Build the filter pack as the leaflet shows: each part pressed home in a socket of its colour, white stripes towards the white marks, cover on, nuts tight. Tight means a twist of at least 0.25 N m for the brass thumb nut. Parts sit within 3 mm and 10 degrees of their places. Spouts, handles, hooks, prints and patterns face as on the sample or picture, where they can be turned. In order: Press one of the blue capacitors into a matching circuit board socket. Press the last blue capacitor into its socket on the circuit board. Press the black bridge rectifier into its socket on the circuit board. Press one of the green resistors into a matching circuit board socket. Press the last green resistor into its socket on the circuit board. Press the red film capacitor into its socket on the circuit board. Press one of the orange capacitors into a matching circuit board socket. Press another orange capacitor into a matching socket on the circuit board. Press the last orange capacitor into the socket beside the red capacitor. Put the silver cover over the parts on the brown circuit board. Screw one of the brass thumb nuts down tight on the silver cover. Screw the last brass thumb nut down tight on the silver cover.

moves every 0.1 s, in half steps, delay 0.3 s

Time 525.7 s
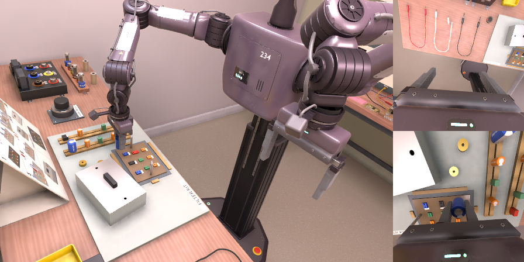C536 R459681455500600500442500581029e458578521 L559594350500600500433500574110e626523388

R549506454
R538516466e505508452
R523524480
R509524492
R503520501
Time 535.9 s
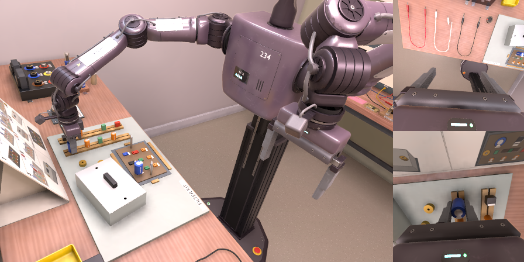C536 R411692459500600500442500582029e458589506 L559594350500600500433500574110e626523388

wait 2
R502488503
R504478502
R510462501e497476507
R520450501e496466517
R541456505
R565470506
R585486507
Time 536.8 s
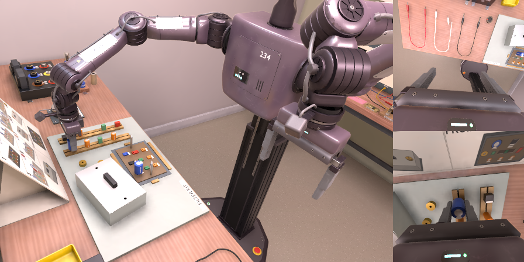C536 R412685459500600500442500582029e458583510 L559594350500600500433500574110e626523388

R599494506
R604498507
R603498505
R599500506500498500500e502498518 Le493500497
R590502504
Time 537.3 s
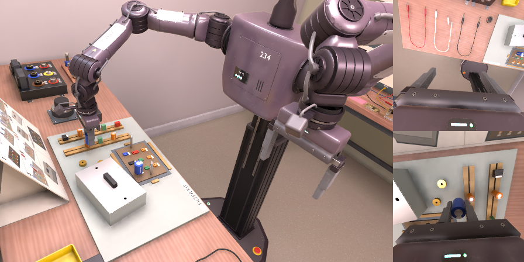C536 R433681460500600500443500582029e458581524 L559594351500600500433500574110e626523388

R574508505
R555516505
R533524503
R517528501
R507520503
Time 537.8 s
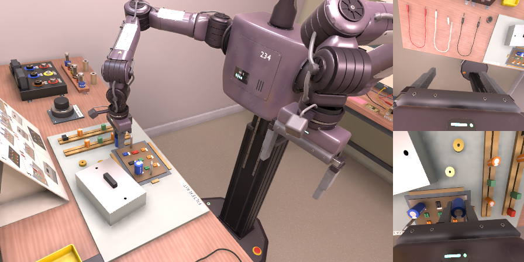C536 R456682462500600500442500581029e458582528 L560594350500600500433500574110e626523388

R501510502
R501502502
hold
hold
hold
